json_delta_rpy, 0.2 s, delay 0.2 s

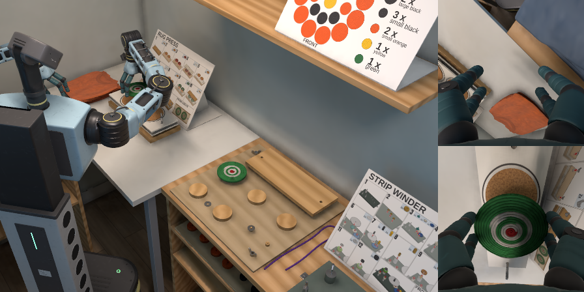R 573 -126 138, -1 0 -100, 80 -59 -1, 98, tips 19 -57 132, 19 57 132, -19 60 131, -19 -60 131. L 427 169 160, 3 -31 -95, 1 95 -31, 77, tips 19 47 131, 19 -47 131, -19 -47 131, -19 47 131. Base. Camera -1113 -809 1257, 77 15 -63, 20 -98 1

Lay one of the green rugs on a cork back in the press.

{"right": {"position": {"x": 1.4, "y": 1.7, "z": -12.3}, "grip": 0.74}}
